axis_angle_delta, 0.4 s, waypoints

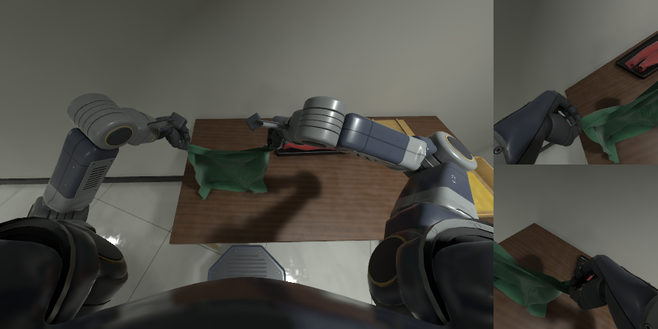R 420 -75 282, 2 14 -99, 100 0 2, 1, tips 16 42 122, 21 56 124, 4 59 124, -13 55 122, -27 58 110. L 422 188 282, 1 -14 -99, -100 0 -1, 0, tips 16 -42 122, 21 -56 124, 4 -58 124, -12 -55 121, -28 -56 110. Base. Head 0 57. Camera 103 1 672, 54 0 -84, 0 -100 0

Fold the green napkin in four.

right position: 3.2 0.0 -1.2; rotation: -0.67 0.74 -0.07 1.0; gripper: 0.0; thumb: 0.1 0.4 -0.2; index: 0.0 -0.2 -0.1; middle: 0.0 0.0 0.0; ring: 0.0 0.0 0.0; little: 0.0 0.0 0.0
left position: 3.1 -0.1 -1.3; rotation: 0.70 0.71 -0.05 1.2; gripper: 0.0; thumb: 0.0 -0.2 -0.1; index: 0.0 0.2 -0.1; middle: 0.0 0.0 0.0; ring: 0.0 -0.1 0.0; little: 0.0 0.0 0.0
base: 0.0 0.0 0.0
